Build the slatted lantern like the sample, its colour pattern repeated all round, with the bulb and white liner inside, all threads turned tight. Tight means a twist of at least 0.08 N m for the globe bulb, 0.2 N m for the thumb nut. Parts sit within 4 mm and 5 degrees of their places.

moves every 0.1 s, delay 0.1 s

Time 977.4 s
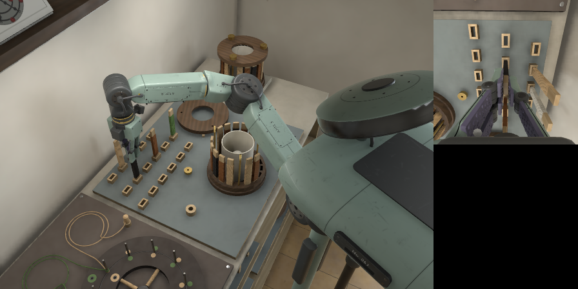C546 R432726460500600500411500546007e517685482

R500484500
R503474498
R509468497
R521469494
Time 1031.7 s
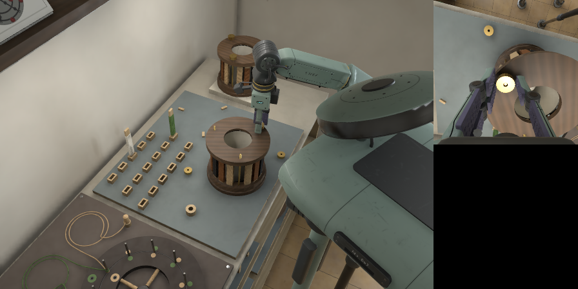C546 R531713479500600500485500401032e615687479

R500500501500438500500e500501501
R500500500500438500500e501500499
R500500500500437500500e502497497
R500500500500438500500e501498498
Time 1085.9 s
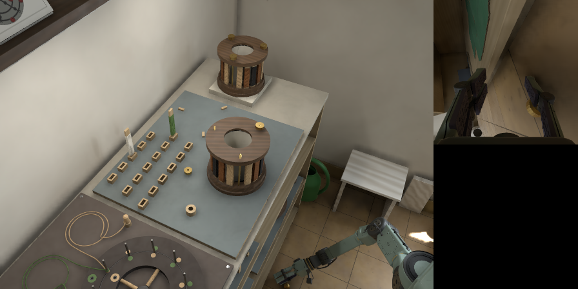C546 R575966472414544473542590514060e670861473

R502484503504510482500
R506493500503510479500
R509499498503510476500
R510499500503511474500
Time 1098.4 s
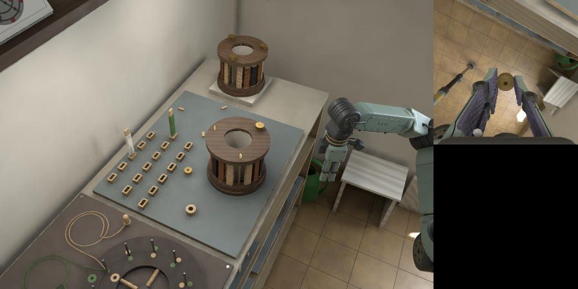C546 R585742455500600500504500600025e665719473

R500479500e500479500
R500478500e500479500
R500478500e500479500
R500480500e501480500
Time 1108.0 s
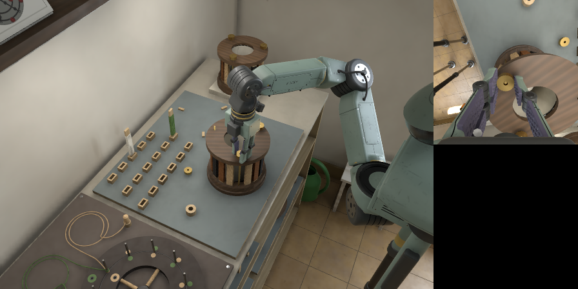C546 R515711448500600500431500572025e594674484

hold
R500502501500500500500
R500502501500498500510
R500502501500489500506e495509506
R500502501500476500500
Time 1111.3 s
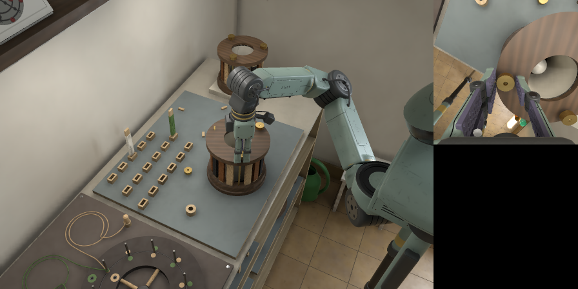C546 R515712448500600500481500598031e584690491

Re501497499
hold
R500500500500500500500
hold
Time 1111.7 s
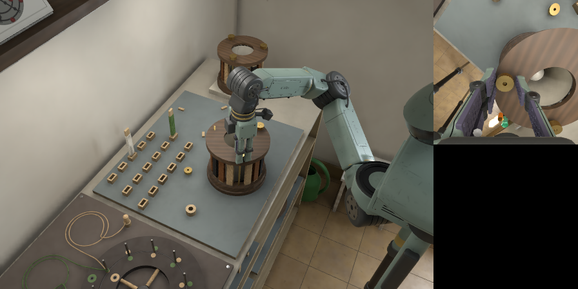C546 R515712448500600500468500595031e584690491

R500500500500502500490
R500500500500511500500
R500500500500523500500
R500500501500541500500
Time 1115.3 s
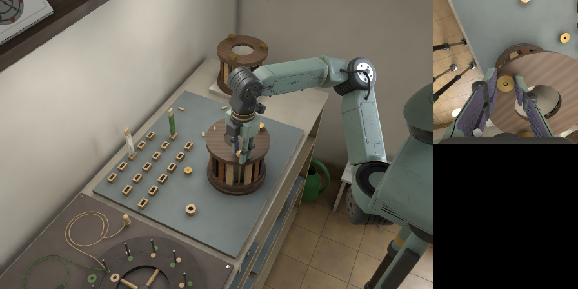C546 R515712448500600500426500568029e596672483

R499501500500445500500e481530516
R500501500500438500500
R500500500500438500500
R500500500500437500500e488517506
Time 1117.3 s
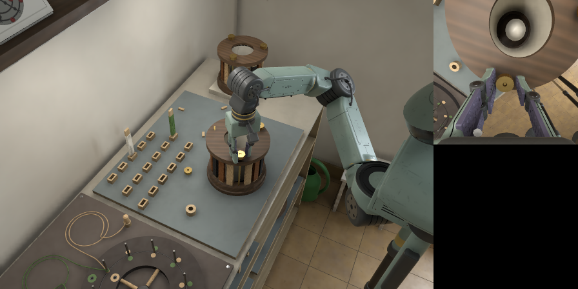C546 R515712448500600500591500541031e587687491

R500500500500437500500e500500500
R499500501500437500500e498502501
R499500500500438500500e500500500
R499500500500437500500e494508502
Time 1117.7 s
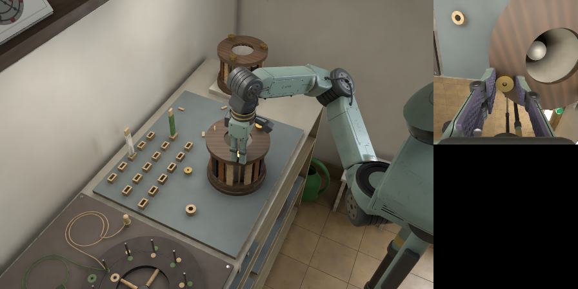C546 R515712448500600500526500596031e587687490

R500500500500441500500
R500500500500461500500
R500500500500485500500
R500500500
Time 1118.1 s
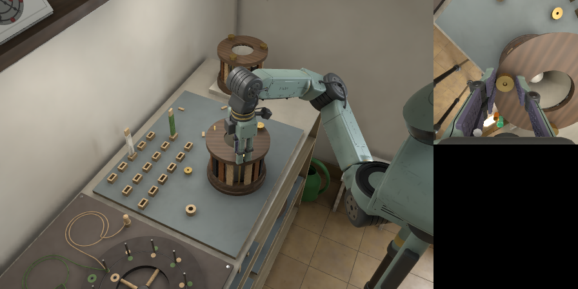C546 R515712448500600500460500592031e583692492

hold
R500501500500502500490
R500500500500511500500
R500500500500524500500e510486497
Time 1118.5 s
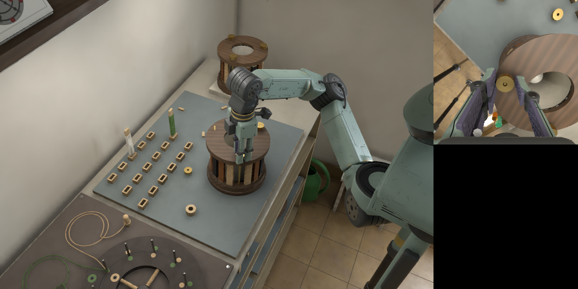C546 R515712448500600500462500592028e582693492

R500500501500541500500
R500500501500555500500
R500500500500561500500e521468487
R500500500500562500500e516475489
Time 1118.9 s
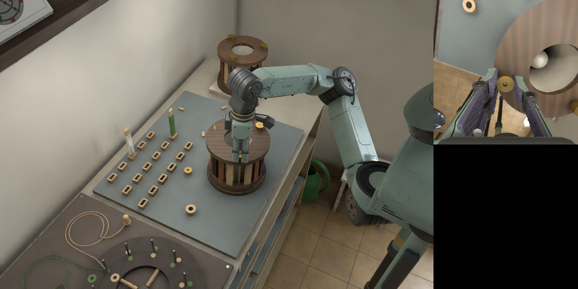C546 R515712448500600500522501597025e588685490

R500500500501563500500e510483492
R500500500500562500500e504493496
R500500500500563500500e501498499
R500500500500564500500e498503501
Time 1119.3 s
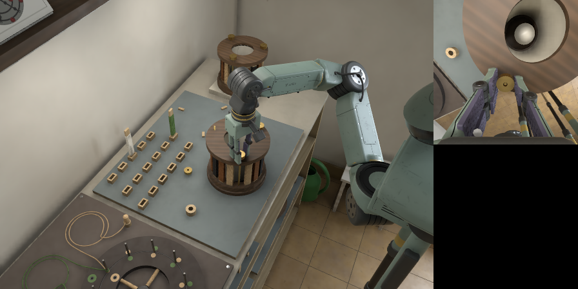C546 R515712448500600500590500544025e593678487

R500500500500562500500e497504502
R500500500500563500500e500499499
R500500500500563500500e501496498
R500500500500564500500e500498499
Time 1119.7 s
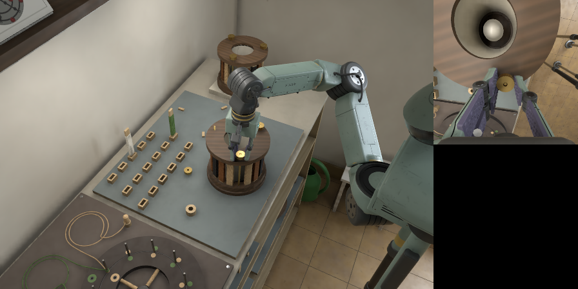C546 R515712448500600500591500459025e592678487

R500500500500563500500e498502501
R500500500500563500500e497503502
R500500500500562500500e500500500
R500500500500563500500e501498499
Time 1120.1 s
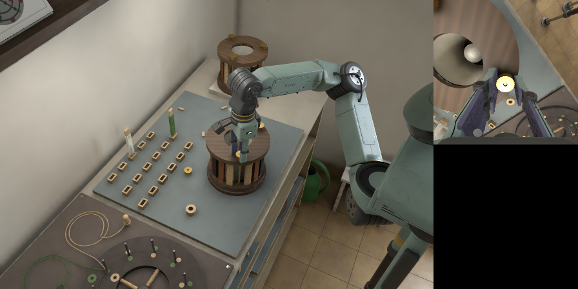C546 R515712448500600500526500403025e592678487

R500500501500563500500e501499499
R500500501500564500500e500500500
R500500501500563500500e500500500
R500500501500563500500e500501501
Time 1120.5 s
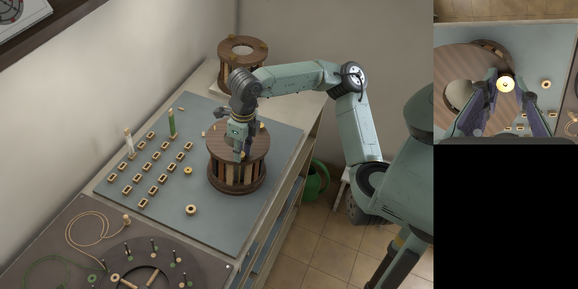C546 R515712448500600500441500419025e592678487

R500500501500562500500e499501501
R500500501500563500500e500501501
R500500501500563500500e501499499
R500500501500563500500e503496498
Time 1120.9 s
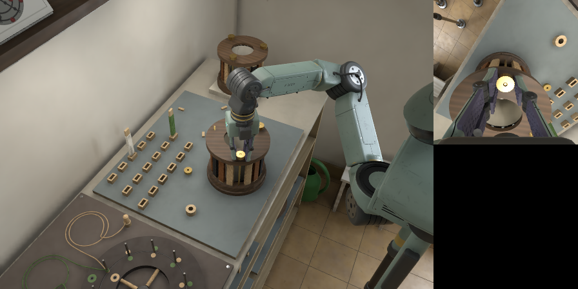C546 R515712448500600500400500494025e592678487

R500500501500564500500e507490495
R500500501500560500500
R500500501500539500500
R500500501500516500500
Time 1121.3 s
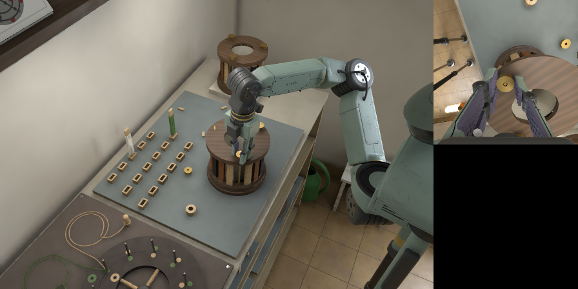C546 R515712448500600500429500570025e595674484

hold
hold
R500499500500488500510
R500499500500475500506e491515509
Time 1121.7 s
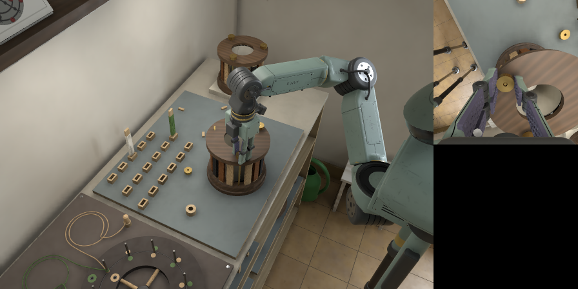C546 R515712448500600500433500574025e596672483

R500500500500458500500
R499501500500446500500
R499500500500438500500e479532514
R500500499500437500500e484524510
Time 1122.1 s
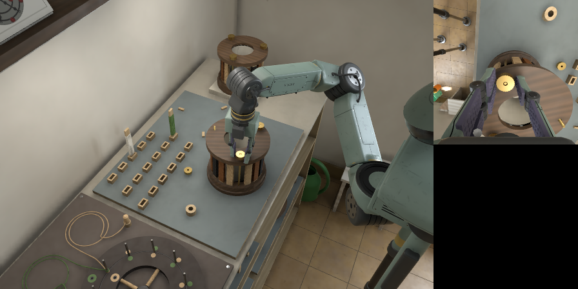C546 R515712448500600500402500521031e591680488

R500500499500436500500e490515506
R501500499501437500500e497503501
R500500500500437500500e501500500
R500500500500437500500e501498499
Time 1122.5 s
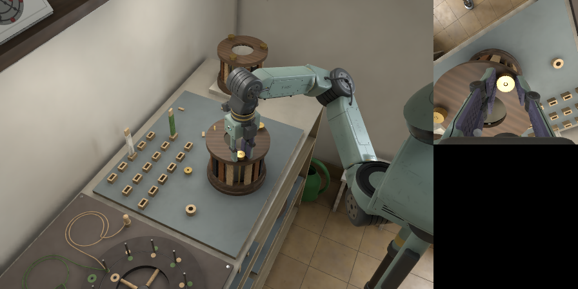C546 R515712448500600500423500437031e586687490

R500500500500437500500e502499500
R501500499500437500500e499502501
R500500500500438500500e500501501
R500500500500436500500e502499500
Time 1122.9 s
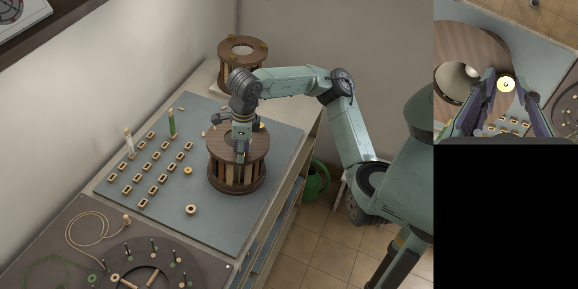C546 R515712448500600500500500400031e587686490

R500500500500436500500e502499500
R501500500500438500500e501500500
R500500500500437500500e500502501
R500500501500438500500e500501500
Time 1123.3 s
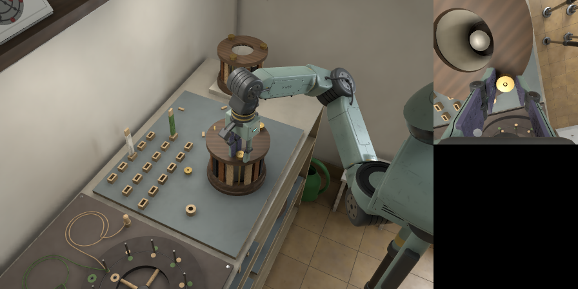C546 R515712448500600500578500437031e587686490

R500500501500437500500e499502501
R500500501500437500500e500501500
R500500500500437500500e499501500
R500500500500436500500e499499499
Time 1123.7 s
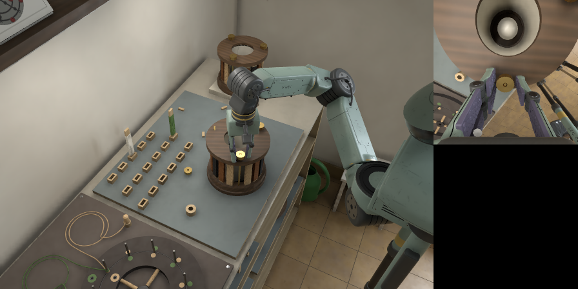C546 R515712448500600500598500521031e587687491

R500500500500437500500e501497499
R500500500500437500500e499500500
R500500500500436500500e499501500
R499500500500436500500e499500500
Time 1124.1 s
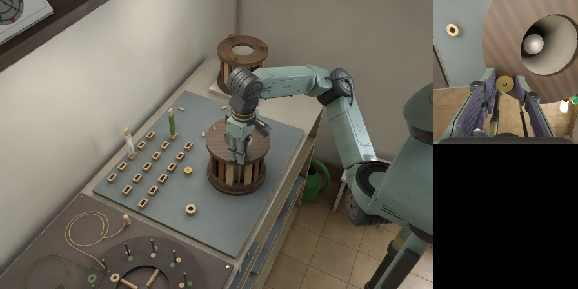C546 R515712448500600500545500589031e587687490

R499500500500438500500e493508502
R500500500500442500500
R500501500500462500500
R500501500500484500500
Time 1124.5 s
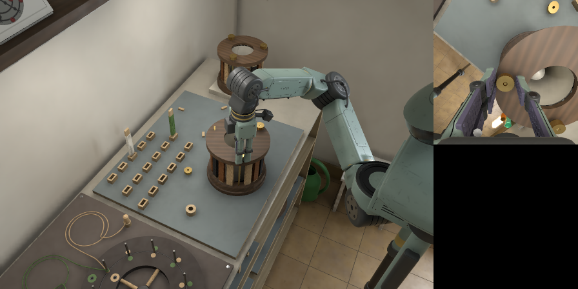C546 R515712448500600500464500593031e584691491

R500500500
hold
R500500501501502500490
R500500500500511500500
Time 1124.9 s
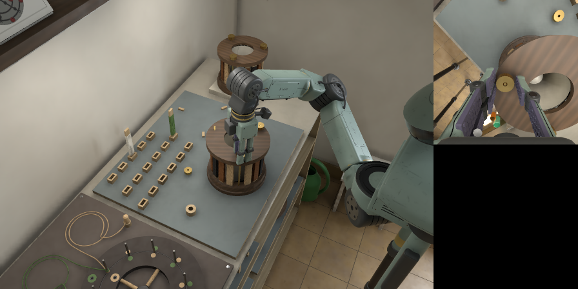C546 R515712448500600500459500591031e582693492

R500500500500524500500
R500500500500541500500e515478494
R500500501500555500500
R500500501500562500500
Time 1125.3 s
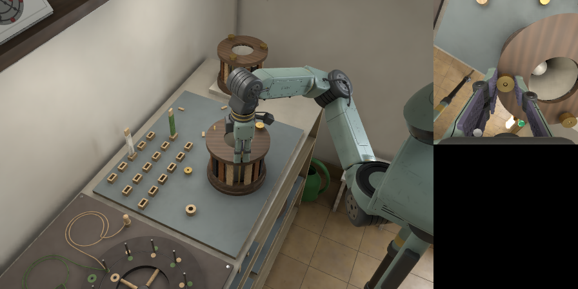C546 R515712448500600500498500600025e585689491

R500500501500564500500
R500500501500563500500e511482492
R500500500501562500500e504493497
R500500500500564500500e500498499
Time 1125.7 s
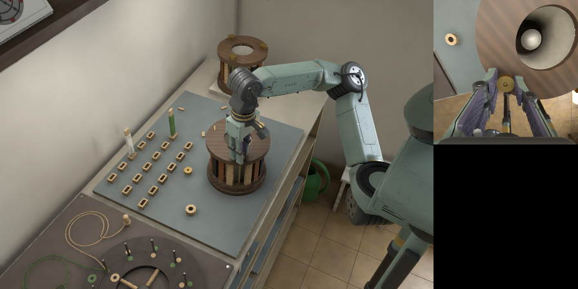C546 R515712448500600500576500565025e592678487

R500500500500564500500e500500499
R501499500500563500500e499501500
R501500500500563500500e499501500
R500500500500564500500e501498499
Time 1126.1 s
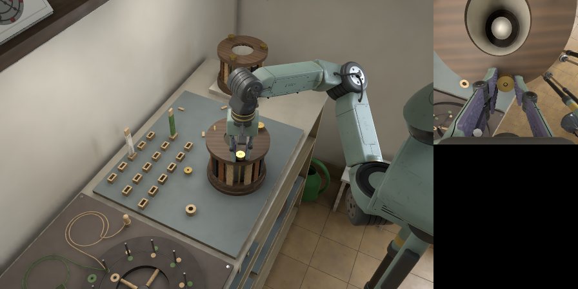C546 R515712448500600500598500482025e592678487

R500500500500565500500e501498499
R500500500500563500500e499500500
R500500501500563500500e499502501
R501500501500563500500e499502501
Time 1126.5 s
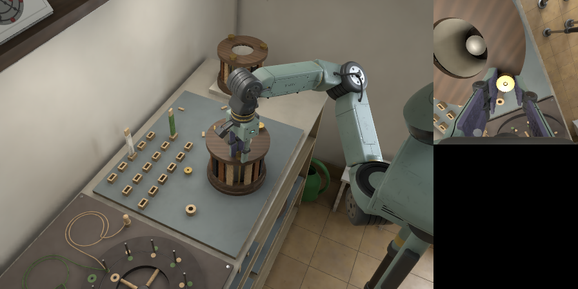C546 R515712447500600500547500412026e592678487

R501500500500563500500e501498499
R500500500500564500500e501497498
R500500500500564499505e499499499
R500500501500564500500e498502501
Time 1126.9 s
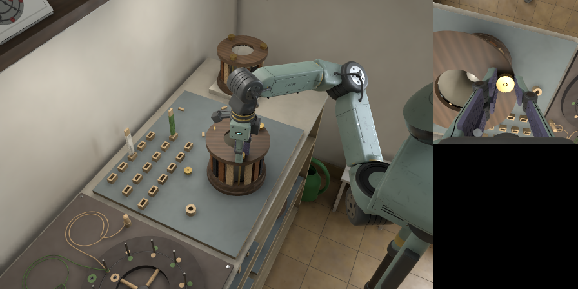C546 R515712448500600500461500408026e592678487

R500500500500563500500e500498499
R500500501500563500500e501497498
R499500501500564500500e500499499
R500500501500563500500e498502501
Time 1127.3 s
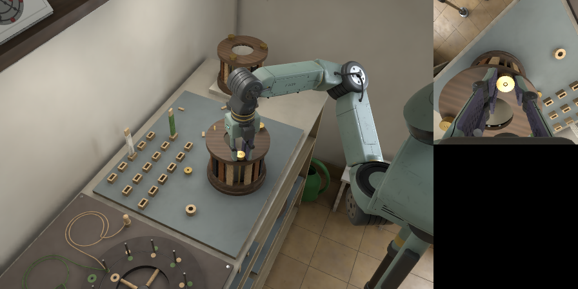C546 R515712448500600500404500472026e593678486

R500500501500563500500e502495498
R500500501500563500500e505491496
R500500501500559500500
R500500501500539500500e508487492
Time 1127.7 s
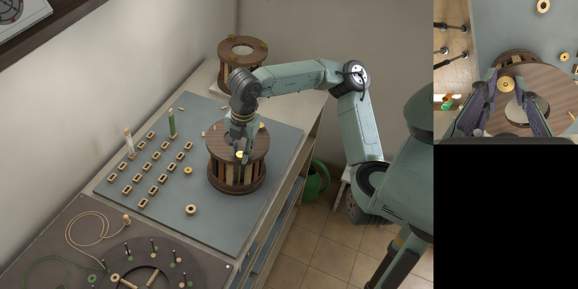C546 R515712448500600500417500556026e593676486

R499500500500517500500
hold
hold
R500500501500489500510
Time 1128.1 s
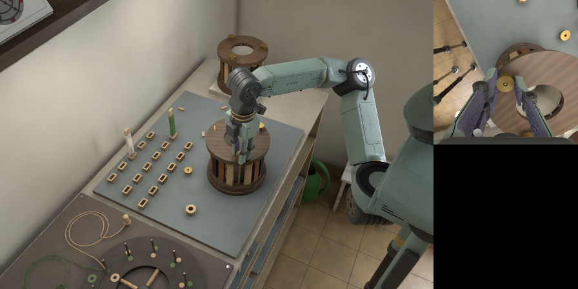C546 R515712448500600500433500574025e595673484

R500500500500476500506
R500500500500458500500
R500500499500445500500e482529514
R499500500500439500500
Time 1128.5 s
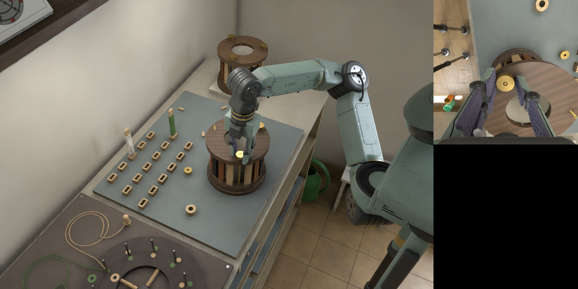C546 R515712448500600500408500540031e593677486

R499500500500438500500e484523509
R500500499500438500500e493510504
R501500499500438500500e497503501
R501500499500437500500e500500500
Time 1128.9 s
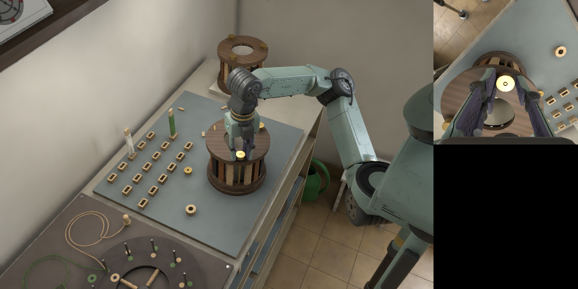C546 R515712448500600500410500456031e587687490

R500500500500436500500e502497499
R500500500500438500500e501499500
R500500500500436500500e500500500
R500501500500436500500e499502501
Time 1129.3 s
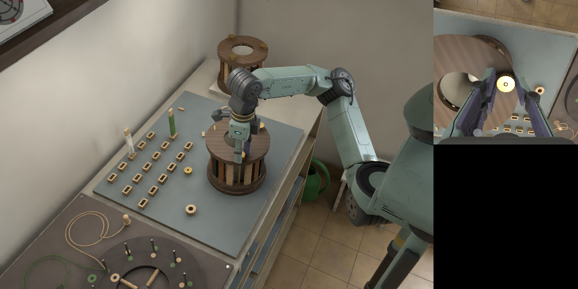C546 R515712448500600500478500402031e587686490

R500500500500437500500e501500500
R501500500500437500500e503497499
R501500500500438500500e501500500
R500500500500437500500e500502501
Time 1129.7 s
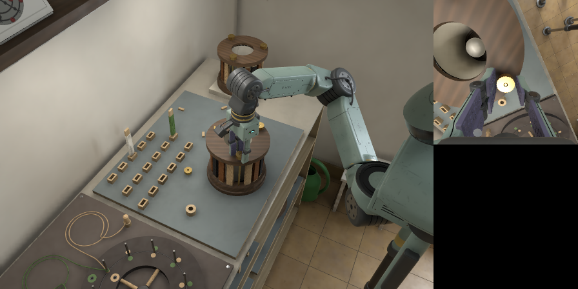C546 R515712448500600500562500421031e587686490

R500500500500436500500e500502501
R500500500500438500500e501499500
R500500501500437500500e502497499
R500500501500437500500e499501500
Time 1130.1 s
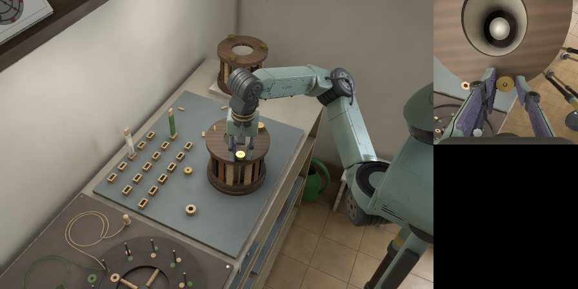C546 R515712448500600500600500499031e587687490

R500500501500437500500e499502501
R500500500500438500500e500500500
R500500500500436500500e501498499
R500500500500438500500e499503501
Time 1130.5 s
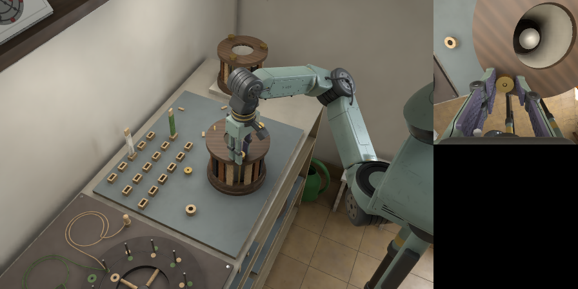C546 R515713448500600500564500577031e587687490

R499500500500437500500e497503501
R499500500500437500500e490512503
R499500500500441500500e489515504
R500500500500463500500
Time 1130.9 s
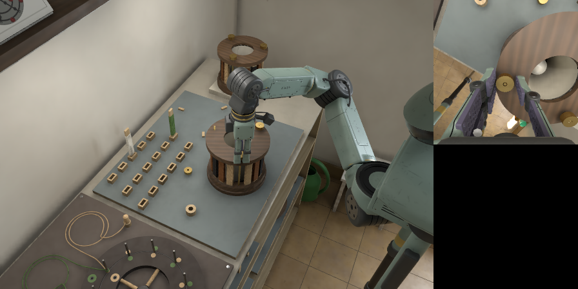C546 R515712448500600500481500598031e585689491

R500500500501484500500
hold
hold
R500500500500511500483e506492498
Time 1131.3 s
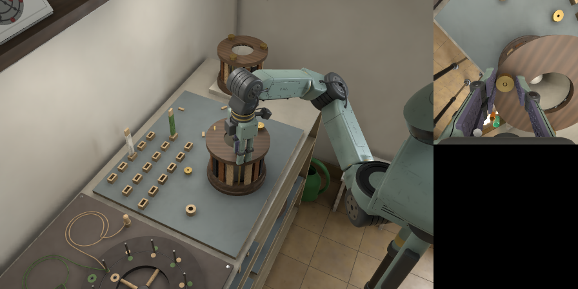C546 R515712448500600500458499591031e583692492

R500500500500525500500
R501500500500542500500
R500500501500554500500e519473491
R501499501500561500500
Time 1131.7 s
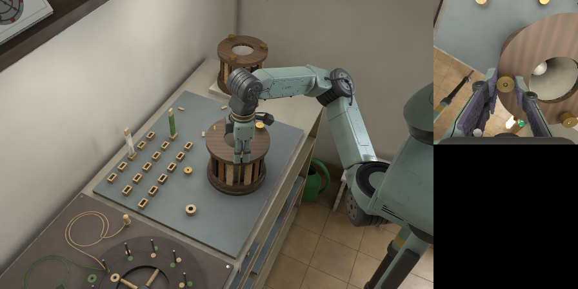C546 R515713448500600500500500600026e586687490

R500499501500563500500e514479491
R501499501500564500500e508489494
R501499501500565500500e504495497
R501499500500565500500e502498499
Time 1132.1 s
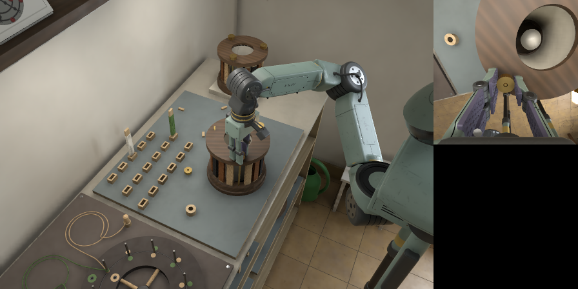C546 R515713448500600500577500564025e592678487

R501499500500564500500e500500500
R500499500500565500500e499501501
R500499500501565500500e500499500
R500499500501564500500e500498499
